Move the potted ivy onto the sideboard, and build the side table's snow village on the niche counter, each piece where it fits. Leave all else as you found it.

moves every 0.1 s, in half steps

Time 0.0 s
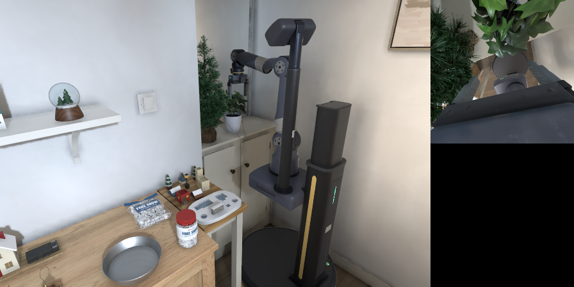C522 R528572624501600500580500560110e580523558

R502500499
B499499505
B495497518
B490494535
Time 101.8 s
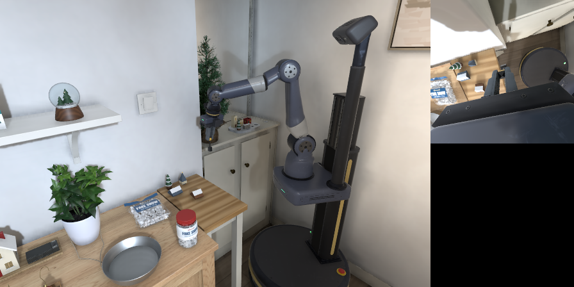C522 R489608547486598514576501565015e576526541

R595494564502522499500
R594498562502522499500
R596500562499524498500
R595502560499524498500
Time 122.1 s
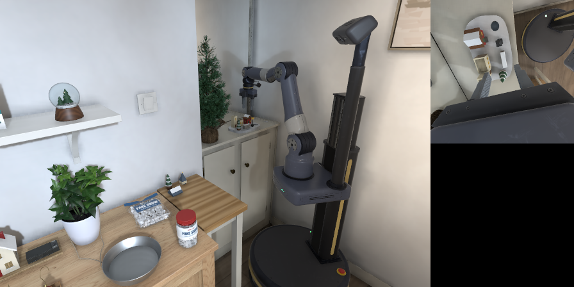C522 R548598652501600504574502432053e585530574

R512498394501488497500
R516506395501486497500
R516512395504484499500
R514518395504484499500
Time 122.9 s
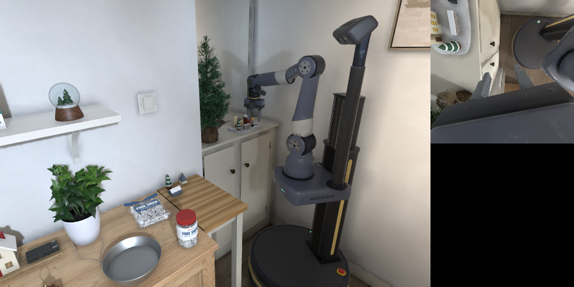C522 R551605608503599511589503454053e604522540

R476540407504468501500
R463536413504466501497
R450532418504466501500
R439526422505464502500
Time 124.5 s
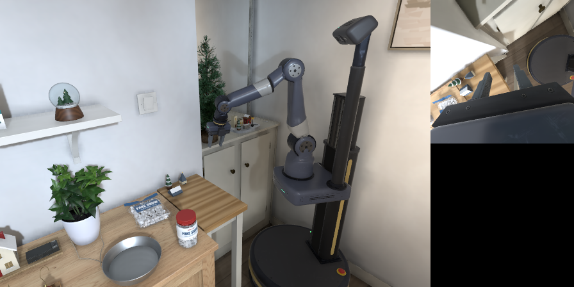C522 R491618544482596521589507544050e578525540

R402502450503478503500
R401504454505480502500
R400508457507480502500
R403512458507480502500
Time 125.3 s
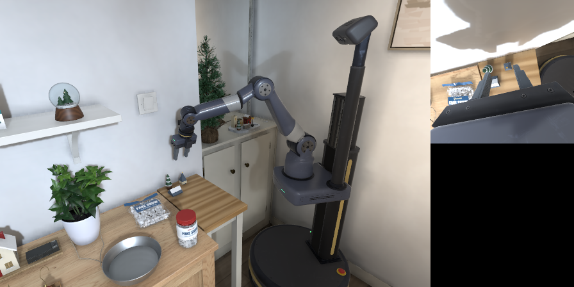C522 R449625523474594522572503570050e544544528

R428542451507482502500
R446540462505486502500
R465538474503490501500
R483524489501494502500
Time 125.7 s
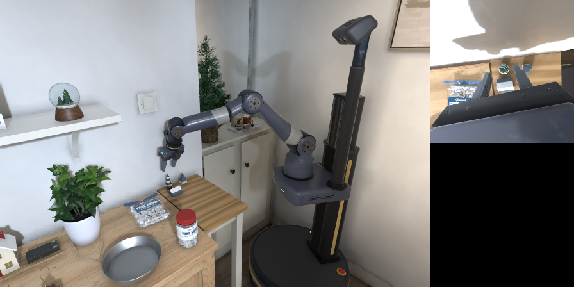C522 R437634514472593523564500577050e533557523

hold
hold
R501498502
hold
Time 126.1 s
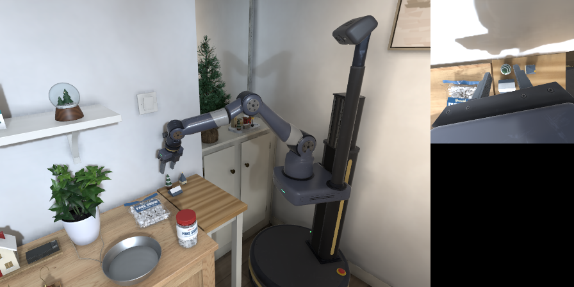C522 R436635514471593523563501578050e532558522

hold
hold
hold
R504498505
hold
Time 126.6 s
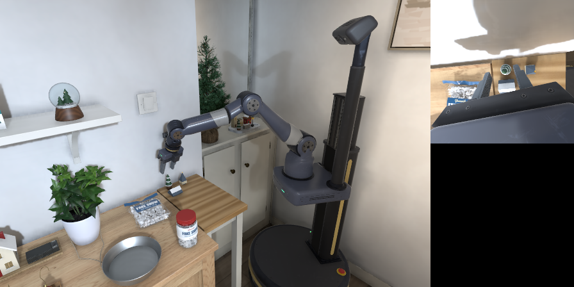C522 R436635514471593523563501578050e533557522

hold
hold
R499518504
R499540504
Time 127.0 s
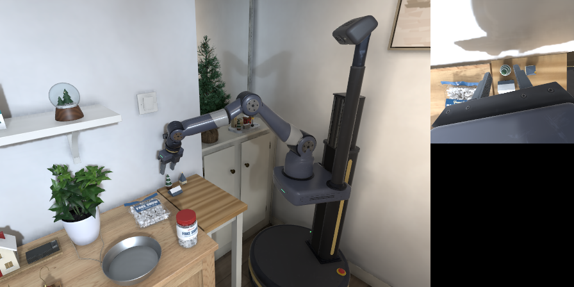C522 R436638515471593523563501578050e532558523

R499556504
R501562502500500500500
R501558502
R502546499
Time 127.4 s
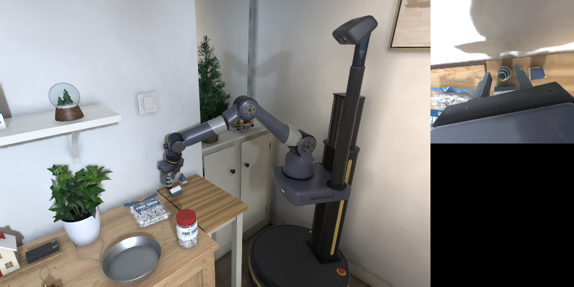C522 R436651515471593523563500578050e529562522

R503534501
R503524501
R501512502
hold
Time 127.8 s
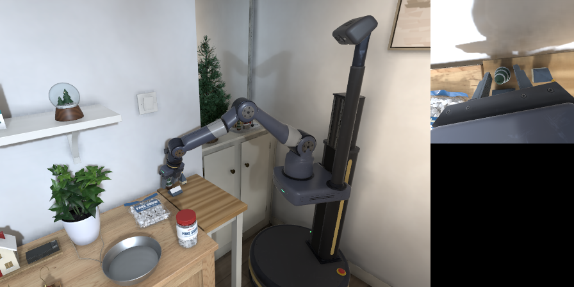C522 R436656515471593523563500578050e528565521

hold
R503498501500500500460
R503498501500500500460
R503498501500500500460
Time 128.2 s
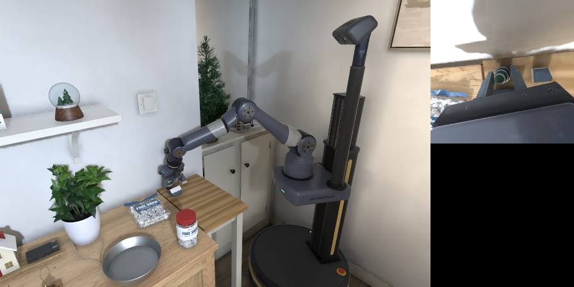C522 R436655515471593523563500578037e528565521

R501498502500500500463
hold
hold
R503496501
R503482501
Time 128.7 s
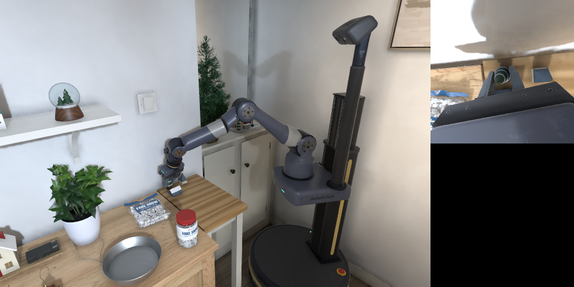C522 R436655515471593523563500578032e528565521

R502464499
R502446499
R501436502
R501432502
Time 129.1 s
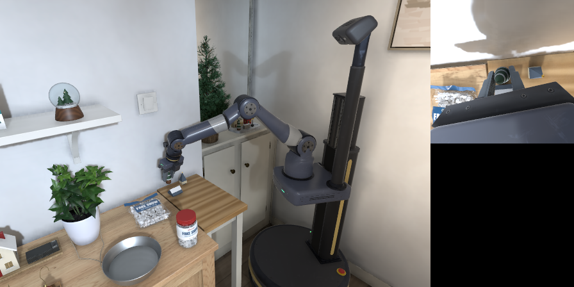C522 R436647515471593523563500578032e530561522

R503438501
R503452501
R503468501
R501482502
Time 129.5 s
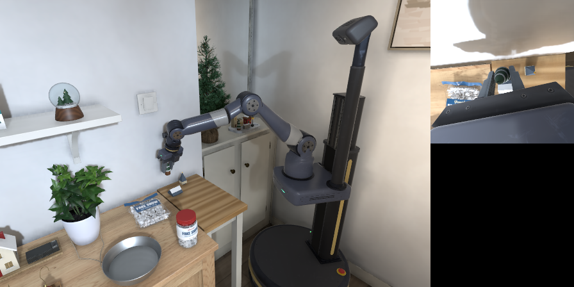C522 R436635515471593523563500578032e532558523

hold
hold
hold
R514482510499498498500
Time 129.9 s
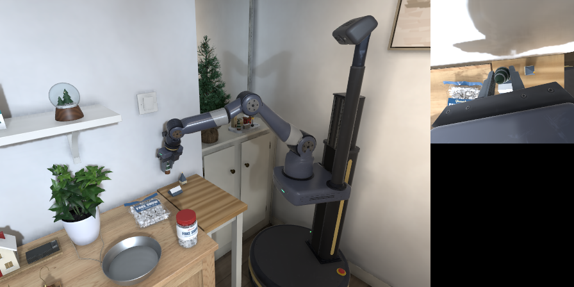C522 R436634515471593523563500578032e532558523

R530466519499496496500
R554458532496492495500
R575460539495490493500
R590466545497488491500
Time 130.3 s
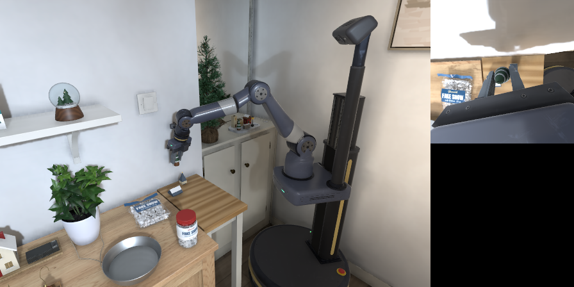C522 R449626522474595519558500582032e542546528

R599474546496488489500
R602482543495490491500
R604486544495492491500
R601490545495492493500
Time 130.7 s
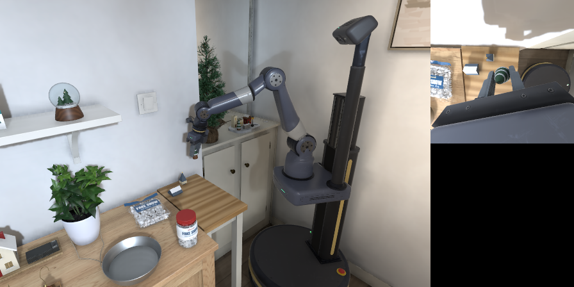C522 R471622531478597514551499586032e559533535

R601492551495492493500
R596492557495492493500
R590494562497492492500
R588494569497494492500
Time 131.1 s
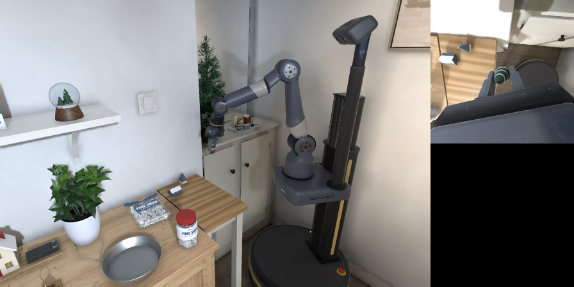C522 R491621543482598509546500589032e576526541

R584494570495494493500
R582492575495494493500
R580492576498494494500
R578490578499494496500
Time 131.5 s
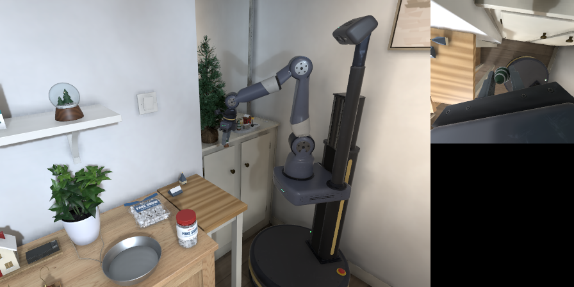C522 R507619557485599506542501591032e591523544

R576488577497496497500
R575484580497496497500
R573482580497494499500
R571480581498492501500
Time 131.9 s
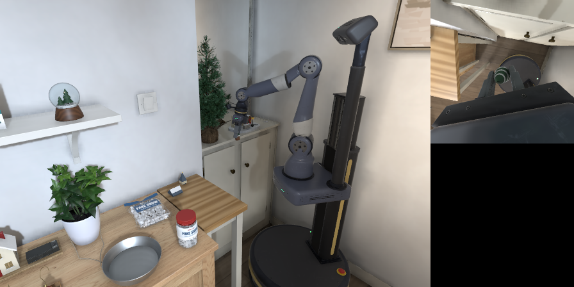C522 R525616576485599501537504593032e602522542

R570478584498492501500
R563474584499492503500
R557470588498492505500
R547468596500490506500
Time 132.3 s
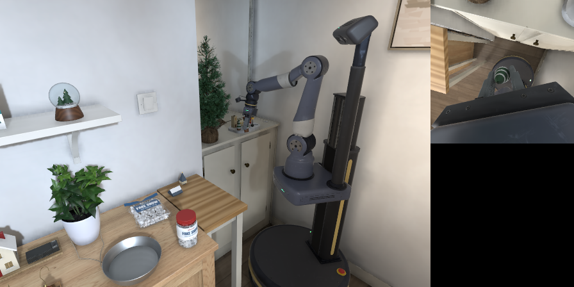C522 R538610595481598498531508595032e606522539

R538468601501490508500
R529468600503492508500
R525468606503492508500
R518472606505492507500
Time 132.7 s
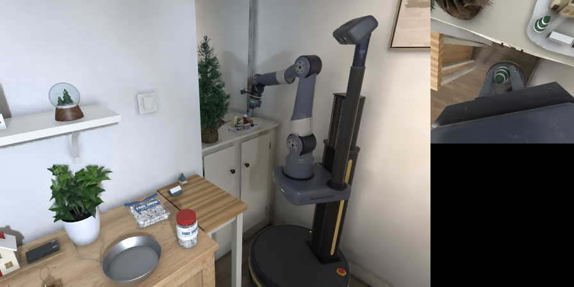C522 R545603617475597497524509597032e600522545

R517474609505492507500
R516480607505492507500
R519486608505492509500
R523494607505494509500
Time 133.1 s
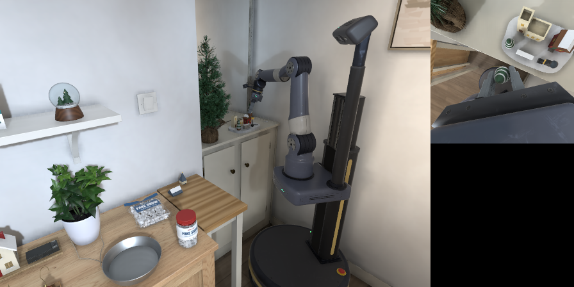C522 R549599640469595498517507598032e595524560

R528500605506494506500
R533510601506492506500
R540520596506492506500
R545536590508494506500
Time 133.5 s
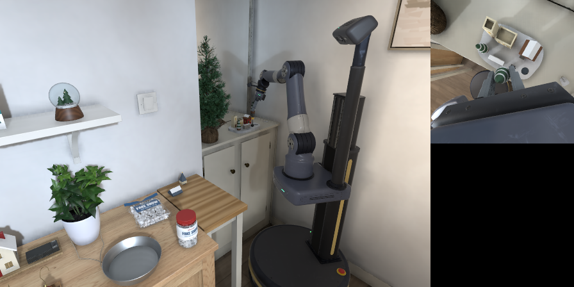C522 R557603662465594500511504599032e594530578

R543550580508496506500
R536566561506496504500
R527574539505496502500
R515562518
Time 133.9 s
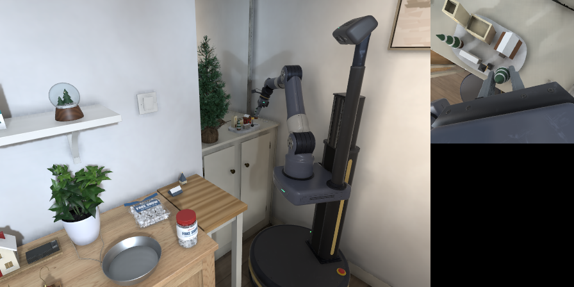C522 R564617674462592503508501600032e596536591

R506546504
R501522497
R499506498
hold
hold
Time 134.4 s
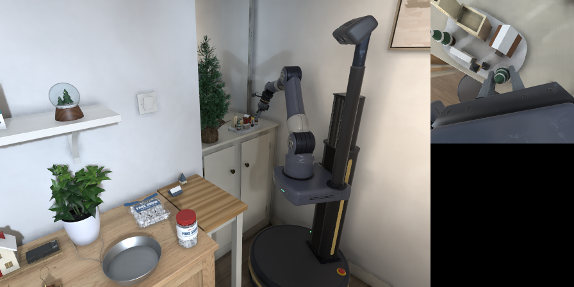C522 R565622674462593503508500600032e596538593

hold
hold
R499498496
R498498494
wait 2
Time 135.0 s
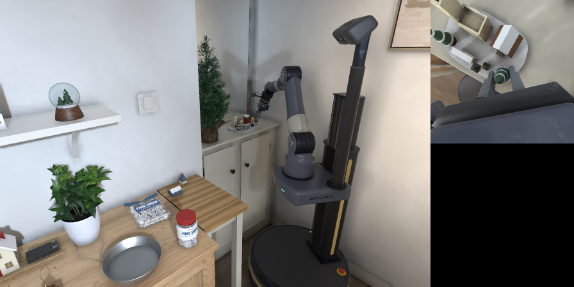C522 R564622673462593503508500600032e595537592

R499500498
hold
R499504498
R499516498498500501500
R499524496
R499522498
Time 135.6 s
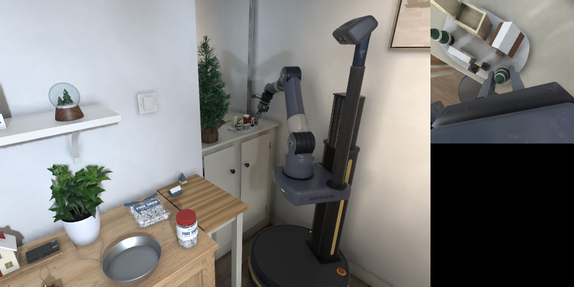C522 R564625673462592502508501600032e595538594

R499518498
R499516498
R499512498
R499506498
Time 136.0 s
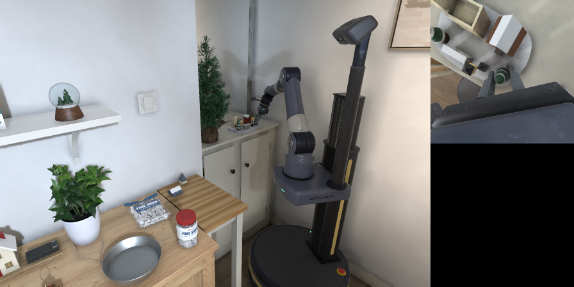C522 R564628673462592502508501600032e595539595

hold
hold
R499502498500500500512
hold
hold
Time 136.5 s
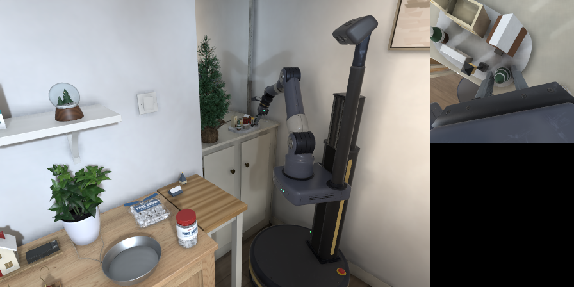C522 R564629673462592502508501600040e595539595

hold
R502486499
R501460497
R499434498
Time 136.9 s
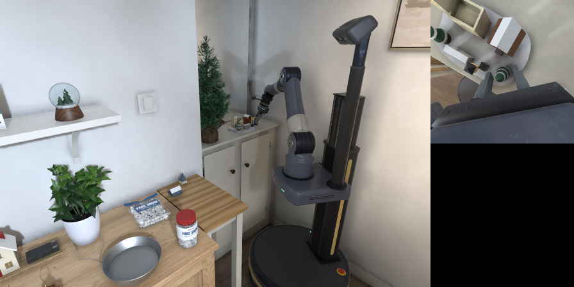C522 R564625673462592502508501600044e595538593

R499418498
R497420492498502501500
R492434484497506499500
R481454464496512499500
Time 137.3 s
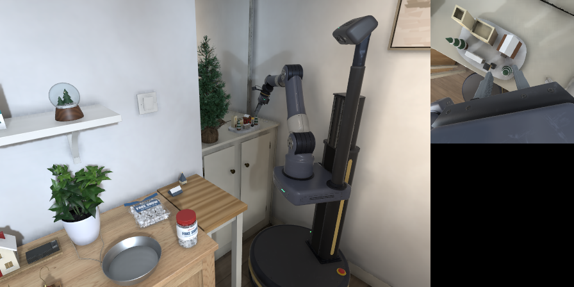C522 R564609672462593502511502599044e596535588

R469468437489520500500
R463482413485528499500
R462496399485532499500
R465506394485532499500
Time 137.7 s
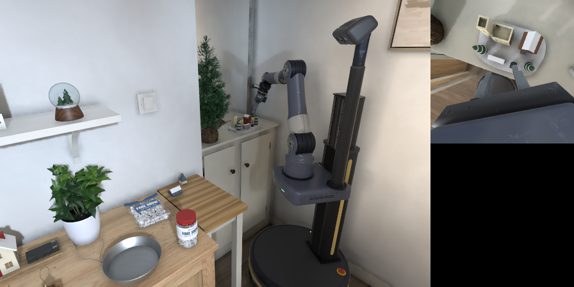C522 R556605655463593501530510595044e595528574

R472514391485532499500
R480522395487532498500
R482528394487530498500
R480532395484530497500
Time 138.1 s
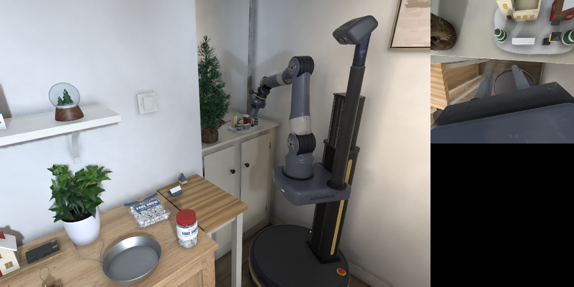C522 R551609631465593501552519583044e597523556

R477534398484530497500
R470536398484532497500
R465536400484532497500
R461536401482532496520
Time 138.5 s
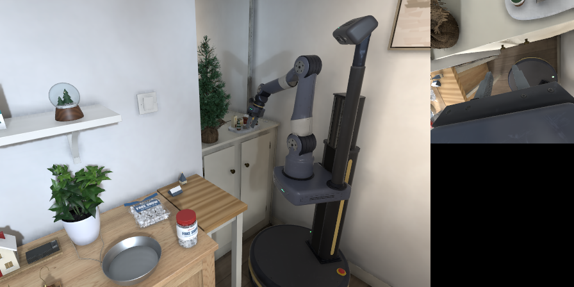C522 R545617610467594498570526566044e601522544

R455536403482532496500
R450536405482532496500
R446534407482530496500
R445530409482528496500
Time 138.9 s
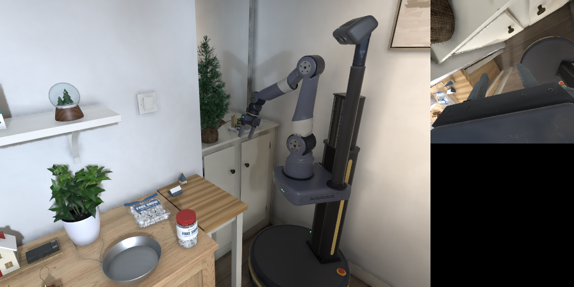C522 R534625589470595494585530544064e602522542

R442526408482528496500
R440524409483526495500
R442522408483524495500
R442520408483524493500
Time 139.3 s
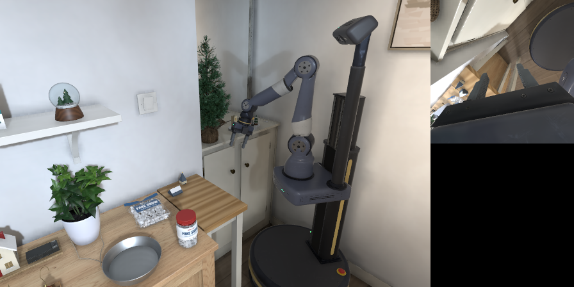C522 R522631568472595489593530522064e598522544

R440516409485526493500
R437514406485528495500
R438512407485526495500
R433510411485528495500
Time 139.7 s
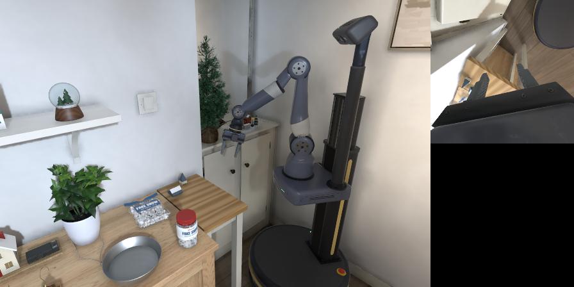C522 R509634548475596485597526500064e588523545

R429510413485528495500
R423508415483530495500
R419506420485530495500
R413506429485530495500
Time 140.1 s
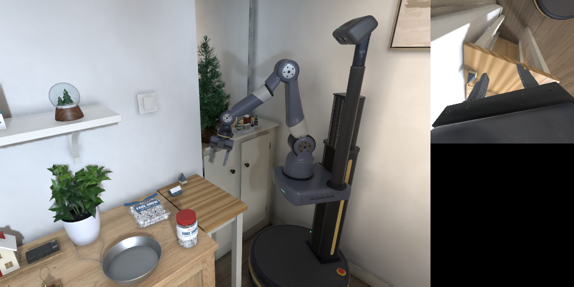C522 R493636530475595481595520476064e574527542

R405506436485530495500
R402506443485530495500
R400506450488530496500
R398508451488532496500
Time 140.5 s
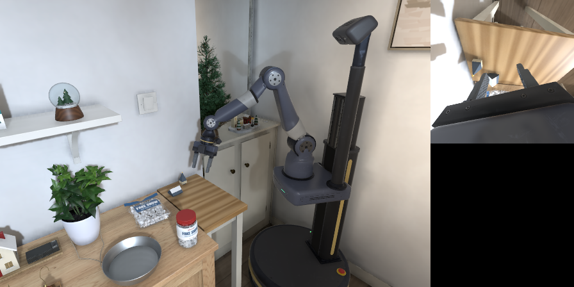C522 R475638519475594478589513456064e557534537

R400514450485532495500
R404520449485532495500
R413526450488530496500
R430528457490526497500
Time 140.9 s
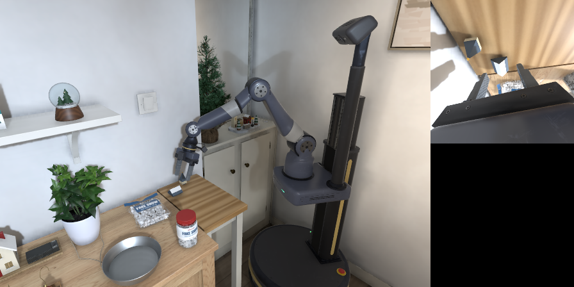C522 R452643506474593475574503433064e541546532

R453526470493518498500
R473520482496510499500
hold
R496502501
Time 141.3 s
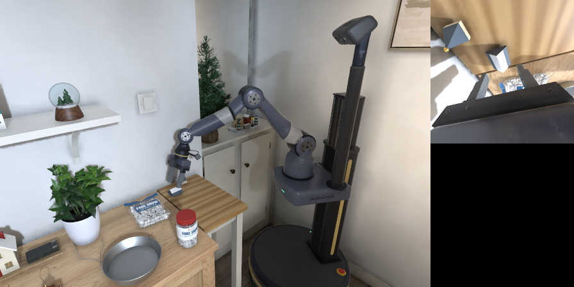C522 R446647501473593475568500427064e535552530

R501498502498500501500
hold
hold
hold
hold
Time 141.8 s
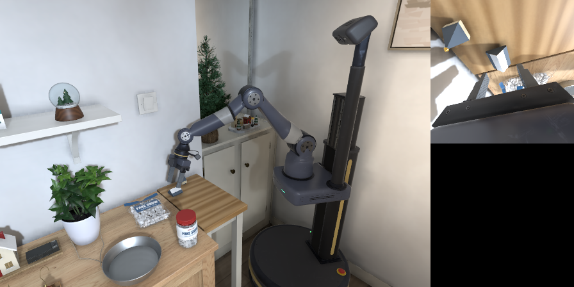C522 R445647501473593474568499427064e535552530

R502498506
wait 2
R503498501
hold
R503500501
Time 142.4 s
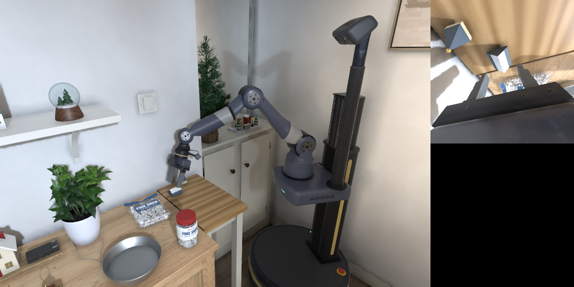C522 R445647502473593474568499427064e535552530

R503514501
R503532501501502502500
R500540500
R500538500
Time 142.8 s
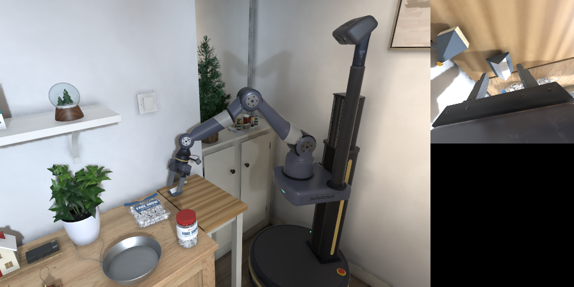C522 R445654502472593474567500426064e533554529

R503528501
R503522501
R503512501
hold
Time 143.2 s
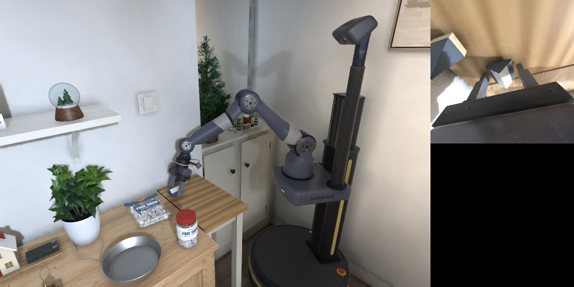C522 R446658502472593474568500426064e532557529

hold
R501498502500500500460
R501498502500500500460
R501498502500500500460
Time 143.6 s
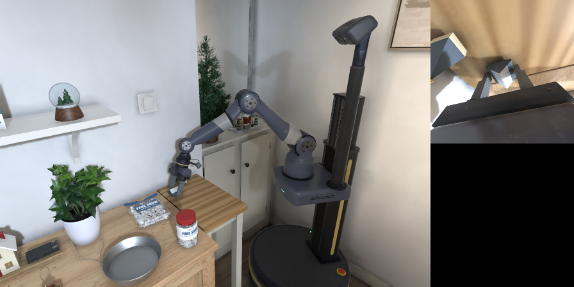C522 R446658502472593474568500426048e532557529

R503498501500500500460
R503498501500500500490
R503498501500500500490
R500496500500500500490
R500484500
